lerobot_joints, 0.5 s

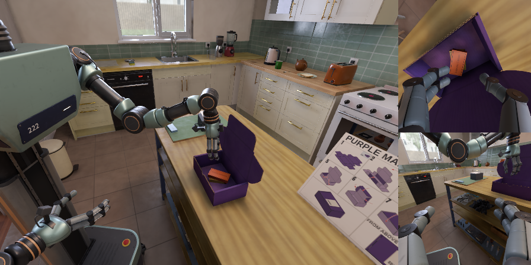R joints -45 48 125 128 -49 -17, 266 -135 976, 24 96 -14, 97 -24 0, 112, tips 0 -65 145, 12 64 147, -12 64 147. L joints 45 -9 72 -6 -107 -95, 653 158 984, 18 -3 -98, 16 99 0, 55, tips 0 37 145, 12 -35 147, -12 -35 146. Torso joints 753. Base. Camera 638 -494 1473, -8 85 -52, 99 10 3
{"right_j1.pos": -45.2, "right_j2.pos": 48.0, "right_j3.pos": 125.4, "right_j4.pos": 128.4, "right_j5.pos": -48.8, "right_j6.pos": -16.9, "right_grip.pos": 89, "right_thumb_x.pos": 0.0, "right_thumb_y.pos": -65.4, "right_thumb_z.pos": 145.2, "right_index_x.pos": 11.5, "right_index_y.pos": 63.6, "right_index_z.pos": 146.7, "right_middle_x.pos": -11.5, "right_middle_y.pos": 64.1, "right_middle_z.pos": 146.7, "left_j1.pos": 44.7, "left_j2.pos": -9.1, "left_j3.pos": 72.2, "left_j4.pos": -6.0, "left_j5.pos": -106.7, "left_j6.pos": -95.4, "left_grip.pos": 44, "left_thumb_x.pos": 0.0, "left_thumb_y.pos": 36.8, "left_thumb_z.pos": 145.2, "left_index_x.pos": 11.5, "left_index_y.pos": -35.4, "left_index_z.pos": 146.8, "left_middle_x.pos": -11.5, "left_middle_y.pos": -35.0, "left_middle_z.pos": 146.3, "t1.pos": 752.6, "forward.pos": 0.0, "left.pos": 0.0, "turn_left.pos": 0.0}

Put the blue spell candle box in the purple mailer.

{"right_j1.pos": -45.2, "right_j2.pos": 48.0, "right_j3.pos": 125.4, "right_j4.pos": 128.3, "right_j5.pos": -48.8, "right_j6.pos": -16.8, "right_grip.pos": 89, "right_thumb_x.pos": 0.0, "right_thumb_y.pos": -65.4, "right_thumb_z.pos": 145.2, "right_index_x.pos": 11.5, "right_index_y.pos": 64.0, "right_index_z.pos": 146.6, "right_middle_x.pos": -11.5, "right_middle_y.pos": 63.9, "right_middle_z.pos": 146.9, "left_j1.pos": 28.9, "left_j2.pos": -1.9, "left_j3.pos": 95.0, "left_j4.pos": -9.4, "left_j5.pos": -112.1, "left_j6.pos": -68.6, "left_grip.pos": 45, "left_thumb_x.pos": 0.0, "left_thumb_y.pos": 37.6, "left_thumb_z.pos": 145.2, "left_index_x.pos": 11.5, "left_index_y.pos": -36.3, "left_index_z.pos": 146.8, "left_middle_x.pos": -11.5, "left_middle_y.pos": -35.9, "left_middle_z.pos": 146.3, "t1.pos": 752.6, "forward.pos": 0.2, "left.pos": 0.1, "turn_left.pos": 0.0}
